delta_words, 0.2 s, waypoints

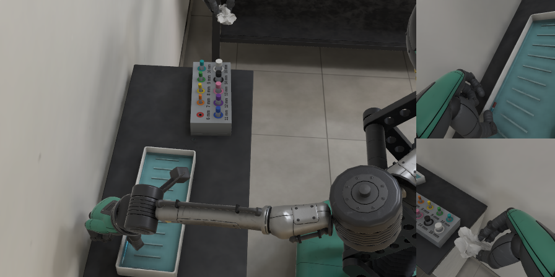R 30 840 1152, 5 93 -37, -99 -1 -15, 9, tips 13 28 126, 25 54 126, 7 51 127, -10 43 57, -22 42 51. L -159 936 577, 4 100 -2, 76 -5 -65, 15, tips 17 -25 107, 17 -68 107, 6 -43 74, -10 -40 66, -21 -39 60. Base. Camera 960, 0 75 66, 100 0 0

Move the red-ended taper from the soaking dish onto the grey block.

R right 0 close 9t503516496i498493498m499492496r500500500l501500500 L down 12 near 1 tipaway 0t500500500i500500500m500500500r500500500l500500500 B500500500
